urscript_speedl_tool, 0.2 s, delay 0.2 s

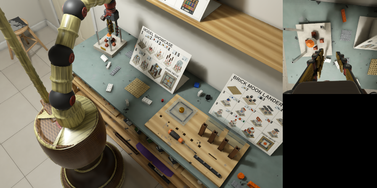R -206 1094 1344, 1 100 1, 81 0 -59, 40. Base. Camera 1298, -1 81 59, 100 1 0

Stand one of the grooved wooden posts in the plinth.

speedl(in_tool([-0.074, 0.269, -0.024, 0.01, -0.01, 0.03]), a=5)
rq_move(178)
set_base([0.000, 0.000, 0.00])
